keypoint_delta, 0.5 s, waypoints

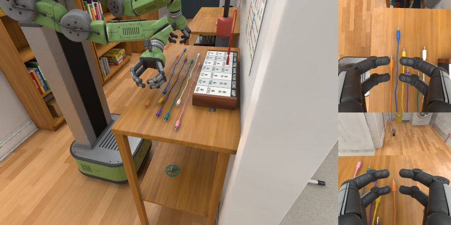R -98 346 598, -23 53 -82, -96 -1 27, 16, tips 18 -16 130, 18 16 131, -18 16 130, -18 -16 131. L 37 332 1032, 12 91 40, 96 0 -27, 15, tips 18 16 131, 18 -16 131, -18 -16 130, -18 16 130. Base. Camera 1183, -3 61 79, 100 4 0

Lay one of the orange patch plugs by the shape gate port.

R490560500509500500508500497t500499500i500500500m500500500r500501500 Lt500500500i500500500m500499500r500500500 B500500500
